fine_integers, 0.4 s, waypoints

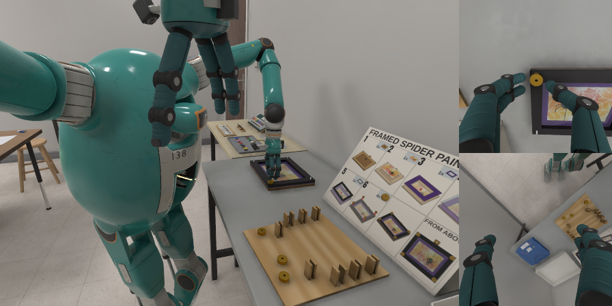R 370 -287 1195, 0 0 -100, 0 100 0, 126, tips 0 -75 146, 12 74 147, -12 74 147. L 299 320 829, 1 -4 -100, -55 83 -4, 32, tips 0 25 145, 12 -24 147, -12 -24 147. Base. Camera 529 -545 1264, -39 84 -37, 91 42 -1
37009,-28670,119460,-13,-31376,-16,12610,0,-7492,14557,1151,7366,14673,-1152,7366,14673,29925,32009,82884,9090,-30020,613,3159,0,2494,14501,1152,-2356,14657,-1152,-2394,14672,0,0,0

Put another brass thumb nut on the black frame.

36968,-28659,119398,-11,-31382,-15,12610,0,-7487,14560,1152,7360,14675,-1151,7360,14675,30709,27962,84884,17275,-26050,469,3193,0,2503,14497,1152,-2411,14649,-1151,-2427,14668,-27,-10,0
